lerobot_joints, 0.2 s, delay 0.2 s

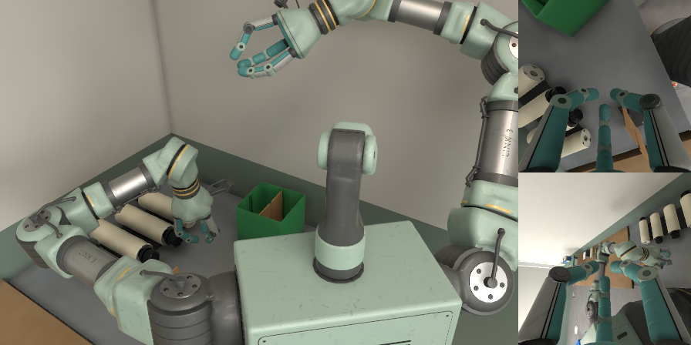R joints 142 27 -105 89 -26 54 -49, 421 78 1341, 5 89 -46, -6 -46 -89, 19, tips 0 -18 147, 15 9 147, -15 9 147. L joints 80 47 -70 119 -133 115 -105, 462 188 912, 15 -14 -98, -73 -69 -1, 20, tips 0 18 146, 16 -9 146, -16 -9 146. Torso joints 287. Base. Camera -463 166 1676, 83 -10 -54, -14 -99 -3
{"right_j1.pos": 142.2, "right_j2.pos": 26.7, "right_j3.pos": -104.9, "right_j4.pos": 88.8, "right_j5.pos": -26.0, "right_j6.pos": 54.3, "right_j7.pos": -49.2, "right_grip.pos": 14, "right_thumb_x.pos": 0.0, "right_thumb_y.pos": -17.9, "right_thumb_z.pos": 146.8, "right_index_x.pos": 15.3, "right_index_y.pos": 8.9, "right_index_z.pos": 146.5, "right_middle_x.pos": -15.0, "right_middle_y.pos": 8.6, "right_middle_z.pos": 146.9, "left_j1.pos": 80.1, "left_j2.pos": 47.3, "left_j3.pos": -69.8, "left_j4.pos": 119.4, "left_j5.pos": -133.4, "left_j6.pos": 114.9, "left_j7.pos": -104.7, "left_grip.pos": 14, "left_thumb_x.pos": 0.0, "left_thumb_y.pos": 18.1, "left_thumb_z.pos": 146.4, "left_index_x.pos": 15.6, "left_index_y.pos": -9.3, "left_index_z.pos": 146.5, "left_middle_x.pos": -15.5, "left_middle_y.pos": -9.2, "left_middle_z.pos": 146.5, "t1.pos": 287.5, "forward.pos": 0.0, "left.pos": 0.0, "turn_left.pos": 0.0}

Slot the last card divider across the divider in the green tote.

{"right_j1.pos": 142.0, "right_j2.pos": 26.8, "right_j3.pos": -105.0, "right_j4.pos": 88.9, "right_j5.pos": -26.0, "right_j6.pos": 54.2, "right_j7.pos": -49.3, "right_grip.pos": 14, "right_thumb_x.pos": 0.0, "right_thumb_y.pos": -17.8, "right_thumb_z.pos": 146.8, "right_index_x.pos": 16.0, "right_index_y.pos": 8.9, "right_index_z.pos": 147.0, "right_middle_x.pos": -15.2, "right_middle_y.pos": 8.9, "right_middle_z.pos": 147.0, "left_j1.pos": 76.2, "left_j2.pos": 66.5, "left_j3.pos": -65.7, "left_j4.pos": 132.2, "left_j5.pos": -126.8, "left_j6.pos": 113.4, "left_j7.pos": -107.3, "left_grip.pos": 14, "left_thumb_x.pos": 0.0, "left_thumb_y.pos": 17.5, "left_thumb_z.pos": 146.6, "left_index_x.pos": 15.7, "left_index_y.pos": -9.4, "left_index_z.pos": 146.4, "left_middle_x.pos": -15.6, "left_middle_y.pos": -9.3, "left_middle_z.pos": 146.5, "t1.pos": 288.3, "forward.pos": 0.1, "left.pos": 0.0, "turn_left.pos": 0.0}
